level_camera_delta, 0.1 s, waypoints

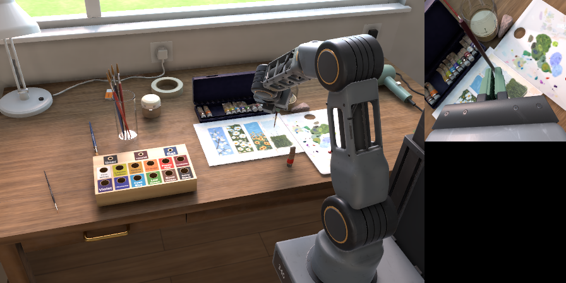R 213 693 1099, 30 75 60, 90 -1 -44, 4. Base. Camera 794, 2 61 79, 100 -3 0

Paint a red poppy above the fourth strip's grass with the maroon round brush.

R497508501505500498496 B500500500
